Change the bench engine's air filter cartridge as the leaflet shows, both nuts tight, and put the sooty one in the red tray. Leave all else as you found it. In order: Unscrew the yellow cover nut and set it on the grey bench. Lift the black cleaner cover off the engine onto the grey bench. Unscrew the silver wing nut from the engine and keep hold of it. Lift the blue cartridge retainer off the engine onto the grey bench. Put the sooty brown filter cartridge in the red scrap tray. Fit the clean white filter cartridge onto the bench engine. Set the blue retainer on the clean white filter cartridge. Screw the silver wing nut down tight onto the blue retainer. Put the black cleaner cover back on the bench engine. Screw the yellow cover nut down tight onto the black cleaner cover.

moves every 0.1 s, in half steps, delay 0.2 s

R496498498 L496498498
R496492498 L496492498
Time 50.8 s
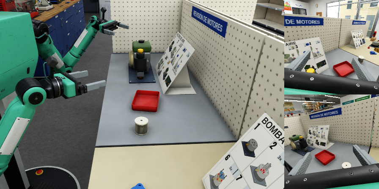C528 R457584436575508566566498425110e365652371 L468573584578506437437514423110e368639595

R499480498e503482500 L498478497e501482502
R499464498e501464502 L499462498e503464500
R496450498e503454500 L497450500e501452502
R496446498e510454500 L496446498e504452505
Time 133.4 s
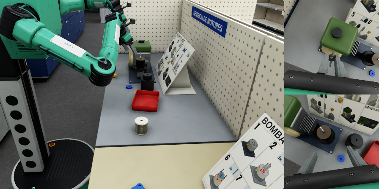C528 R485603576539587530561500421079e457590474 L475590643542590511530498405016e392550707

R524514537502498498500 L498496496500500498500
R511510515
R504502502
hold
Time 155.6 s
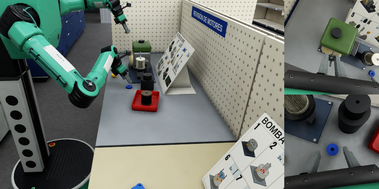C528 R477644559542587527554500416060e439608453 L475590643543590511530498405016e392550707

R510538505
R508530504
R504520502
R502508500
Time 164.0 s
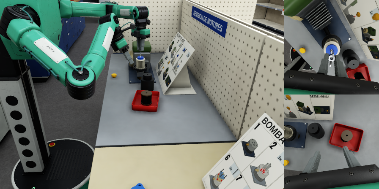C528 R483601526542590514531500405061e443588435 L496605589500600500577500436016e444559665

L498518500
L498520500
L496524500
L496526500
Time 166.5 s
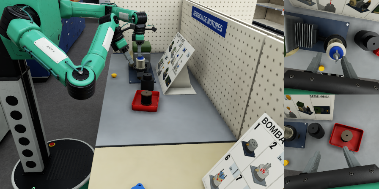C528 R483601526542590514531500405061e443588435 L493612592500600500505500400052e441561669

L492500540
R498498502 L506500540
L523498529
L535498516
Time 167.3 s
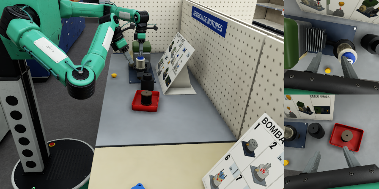C528 R483601526542590514531500405061e443588435 L498612601500600500505500400052e438560673

L502496460
L488498459
L474498471
L463498484
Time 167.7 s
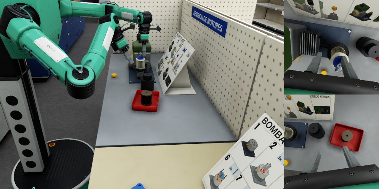C528 R483601526542590514531500405061e443587435 L501612595500600500505500400051e442559668

L456498496
L456498504
L463498518
L476498533
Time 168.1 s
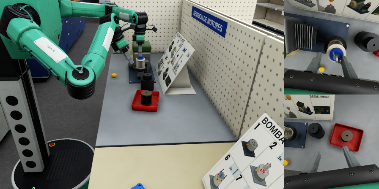C528 R483601526542590514531500405061e443587435 L493612592500600500505500400052e441560669

L492500540
L506500540
L522498531
L535498518
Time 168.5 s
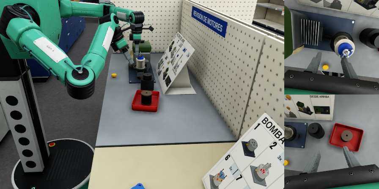C528 R483601526542590514531500405061e443587435 L491613598500600500505500400052e437560674

L540498504
L540498496
L531498482
L518500467
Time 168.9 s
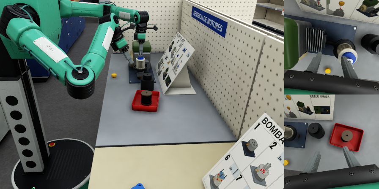C528 R483601526542590514531500405061e443587435 L499613601499600500505500400052e439560672

L502498460
L490498459
L474498469
L461498484
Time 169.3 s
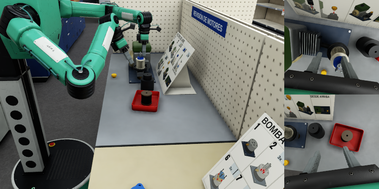C528 R483601526542590514531500405061e443587435 L501613595500600500505500400052e442560668

L456498498
L456498504
L463498518
L476500533
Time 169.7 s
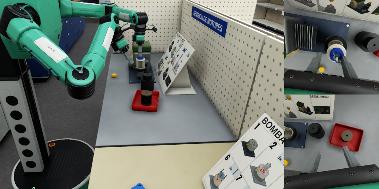C528 R483601526542590514531500405061e443587435 L494613592500600500505500400052e441561668

L494500540
L508500540
L522500531
L533500518
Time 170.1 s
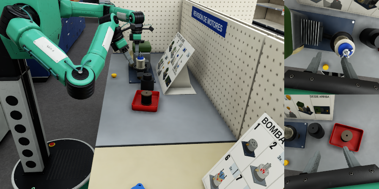C528 R483601526542590514531500405061e443587435 L491613599500600500505500400052e436561675

L540498504
L540498496
L531498482
L518498467
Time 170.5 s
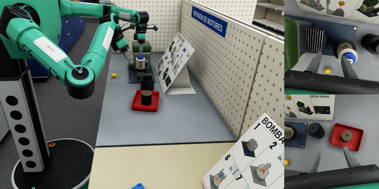C528 R483601526542590514531500405061e443587435 L498613602500600500505500400052e438561673

L502498460
L490498459e517496475
L474498469
L463496484
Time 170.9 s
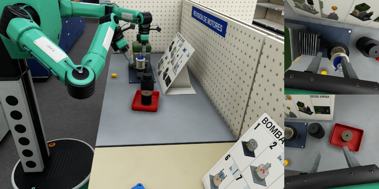C528 R483601526542590514531500405061e443587435 L501613595500600500505500400051e442561668

L456498496
L456498504
L463498518
L476498533
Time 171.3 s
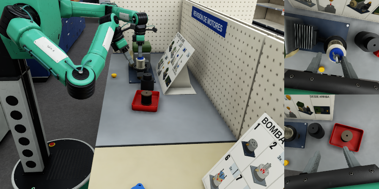C528 R483601526542590514531500405061e443587435 L493613592500600500505500400052e441560669

L494498542
L508500542
L523500529
L533498516
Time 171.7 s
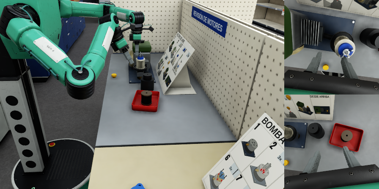C528 R483601526542590514531500405061e443587435 L491613599500600500505500400052e436560675

L540498502
L540498496
L531498482
L518498469
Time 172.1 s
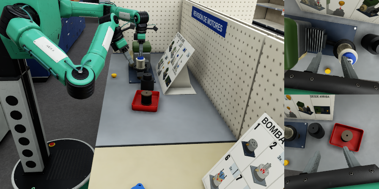C528 R483601526542590514531500405061e443587435 L498613601499600500505500400052e438560673

L502498460
L490498459
L474498469
L465498482500498500500
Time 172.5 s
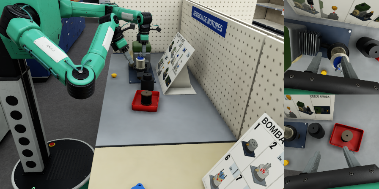C528 R483601526542590514531500405061e443587435 L501613594500600500505500400052e442560667

L473502483500486500500
L487506479500466500500
L497504484500432500500
L500502494500410498500
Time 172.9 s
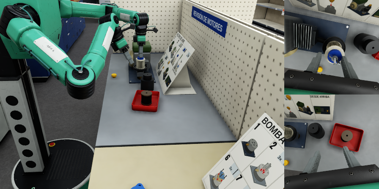C528 R483601526542590514531500405061e443587435 L496614590500600500516500401052e443561666

L498500498500436498500
hold
hold
L498498500500500500500
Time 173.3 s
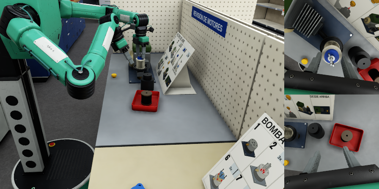C528 R483601526542590514531500405061e443587435 L496614589500600500557500418052e443563665

L498498500500500500460
L498498502500500500460
L498498502500500500461
hold
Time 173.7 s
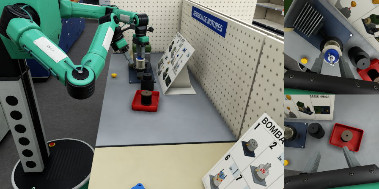C528 R483601526542590514531500405061e443587435 L496614589500600500557500418018e443563665

hold
hold
L498498500500504500500
L498498500500528500500
L498498500500554500500
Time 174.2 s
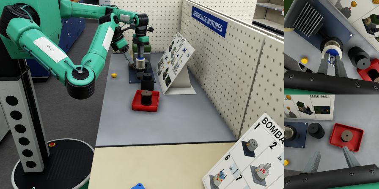C528 R483601526542590514531500405061e443587435 L496614589500600500556500417017e443563665

L498498500500566500500
L498498500498568500500
L498498500498568500500
L498498500500568500500e502488500
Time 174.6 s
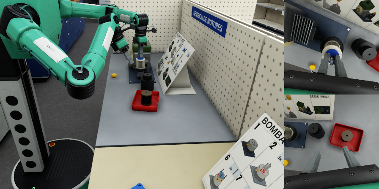C528 R483601526542590514531500405061e443587435 L496614589500600500516500401017e443562665

L498498500500568500500
L498498500500568500500
L498498500500568500500
L498498500500566502500
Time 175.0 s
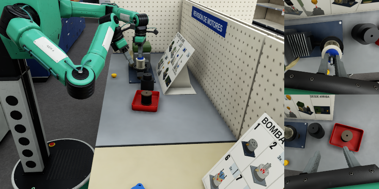C528 R483601526542590514531500405061e443587435 L496614589500600500469500405017e443560666

L498498500500544502500
L498498500500520500500
hold
hold
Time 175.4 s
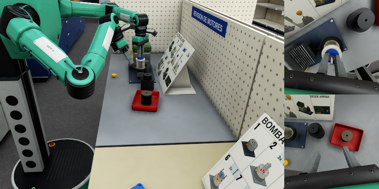C528 R483601526542590514531500405061e443587435 L496614589500600500443500418017e443560666

L498498500500506500535
hold
hold
hold
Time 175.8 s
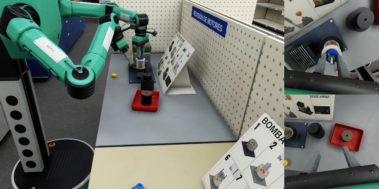C528 R483601526542590514531500405061e443587435 L496614589500600500442500419049e443560666

hold
hold
R511506521500498498512 L498472500
R524516541502496498500 L498442502500498500500
R539526564502492496500 L498416508502480492500
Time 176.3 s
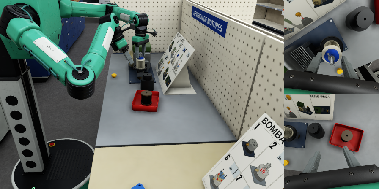C528 R483601526542590514531500405061e443588436 L496614589500600500441500419052e443559666

R548532579502490496500 L495406518503462486500
R552540583502490494500 L484414543501446480500
R552546579502490492500 L472436571499438476500
R544556568502490492500 L463464590499440476500
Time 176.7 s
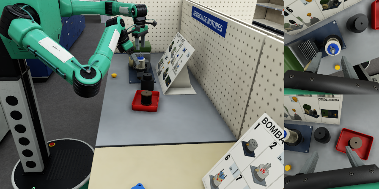C528 R492607540543589517537500407073e448591448 L496597591507600501457504410052e441550670

R537562552502490494500 L459486598497446478500
R526558531502494496500 L457496598495448478500
R515544515502496496500 L455498598493450478500
R506522504 L455496596491452478500e404502571
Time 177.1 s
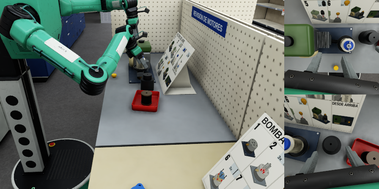C528 R502620553545587521543500410073e449596456 L488590611523597506499506400052e425550688

R500506498 L455496596489452479500e398498565
Re498504500 L459496588489456479500
L464498578489462481500
L473498559491472485500
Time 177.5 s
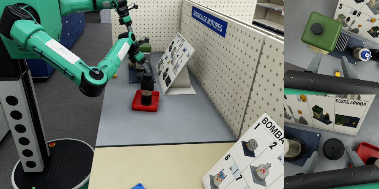C528 R503624555545586522545500410073e448597457 L480590629534594509531498405052e409550699

L484496537494480492500
L491498516498490496500
hold
hold
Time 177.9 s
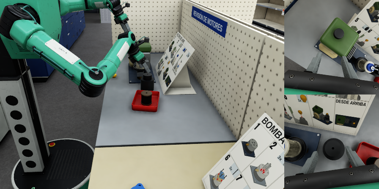C528 R503624555546586522544500410073e448597457 L475590642542590511550487414052e392551707

hold
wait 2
L498498496
R498498496
L498498496
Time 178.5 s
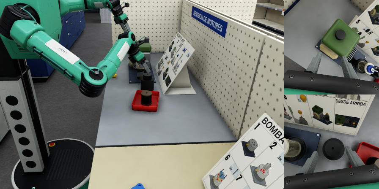C528 R503624555546586522544500410073e448597457 L475590643542590511551486415052e392551707

hold
hold
hold
R504516498
R512534501502500498500
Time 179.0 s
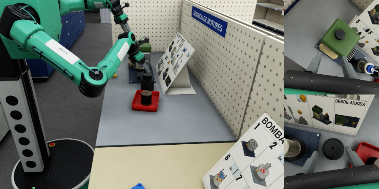C528 R503624555546586522544500410073e448597456 L475590643542590511551486415052e392551707

R514542503
R514540503
R510532503
R504522502
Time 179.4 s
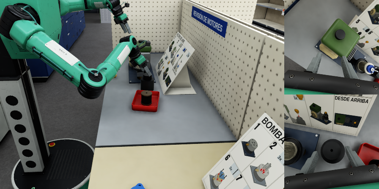C528 R505630555546586523544500410073e447600457 L475590643542590511551486415052e392551707

R500510502
hold
R498498498500502500500
R498498498500502500460
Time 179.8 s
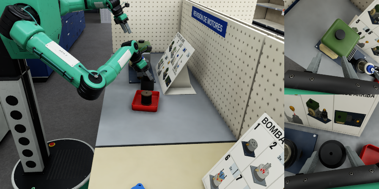C528 R507636556546586523545500410073e446602458 L475590643542590511551486415052e392551707

R498498498500500500460
R498498498500500500460
R498498496500500500460
R498498498500500500490
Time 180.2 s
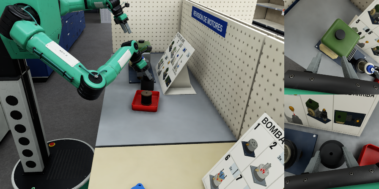C528 R507636556546586523544500410051e446602458 L475590643542590511551486415052e392551707

R498498498500500500490
R498498498500500500490
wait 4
R498468498
R498438498500498500500
R498408500500494500500
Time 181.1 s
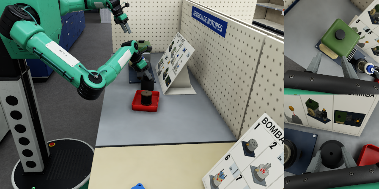C528 R507636556546586523544500410050e446602458 L475590643542590511551486415052e392551707

R496392500500492500500
R496382498500492500500
R496384500500492500500
R496384506500490500500
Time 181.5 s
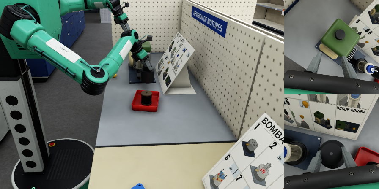C528 R507619556545586524547500412050e451595458 L475590643542590511551486415052e392551707

R491388516500490500500
R484400537500490500500
R477416563500490500500
R471442587500490500500
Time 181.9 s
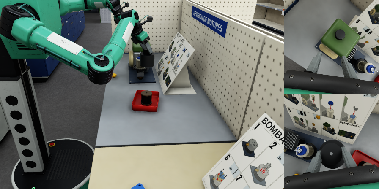C528 R506595558544586527553500415050e457583461 L475590643542590511551487415052e392551707

R467466600502490498500
R465488602502490498500
R467502596502492498500
R477532563500494500500
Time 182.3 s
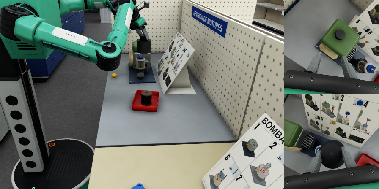C528 R500582578541586531560500420050e464575480 L475590643542590511551486415052e392551707

R486558529
R496570504
R498568498
R498568498
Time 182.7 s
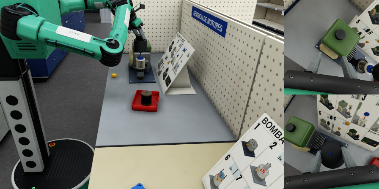C528 R496590590540586532562500422050e463579486 L475590643542590511551486415052e392551707

R498566498
R498556498
R498544496
R498524496
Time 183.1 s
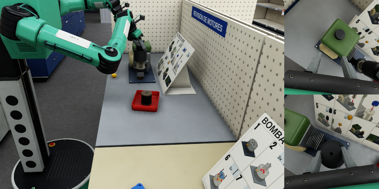C528 R496603590540586532562500422050e460585485 L475590643542590511551486415052e392551707

hold
hold
hold
R496504498
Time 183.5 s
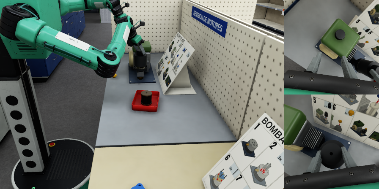C528 R496610589540586532562500422050e459588484 L475590643542590511551486415052e392551707

R496512498
R496514498
R498514498
R498514498
R498514498
